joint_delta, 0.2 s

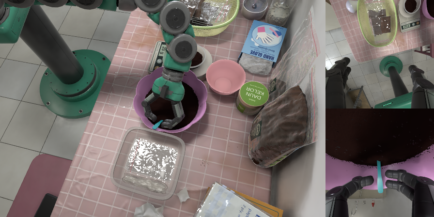R joints 46 27 -25 6 -32 31 28, 685 -565 65, -27 -65 -71, 92 -38 0, 22, tips 0 -20 129, 12 19 131, -12 19 131. L joints -21 12 0 12 1 32 82, 630 -21 364, 0 0 -100, -49 -87 0, 126, tips 0 75 145, 12 -74 147, -12 -74 147. Camera 767 -815 747, -10 40 -91, 99 6 -8

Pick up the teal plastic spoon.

R501500501502500497502501t500500500i500501500m500501500
